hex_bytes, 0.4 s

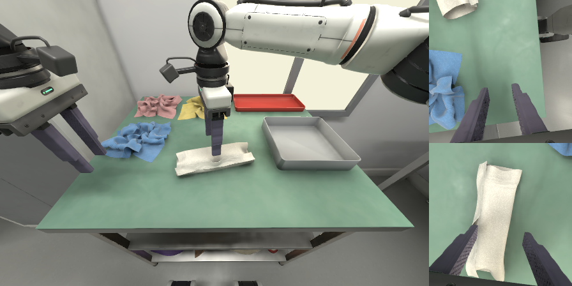R -5 277 308, 0 100 0, -23 0 97, 76. L -270 239 207, 0 100 0, 0 0 -100, 38. Base. Head 0 43. Camera 356, 0 68 73, 100 0 0

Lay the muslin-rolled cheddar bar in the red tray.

8018908E3800800800389800800800800800800B33800800800800800
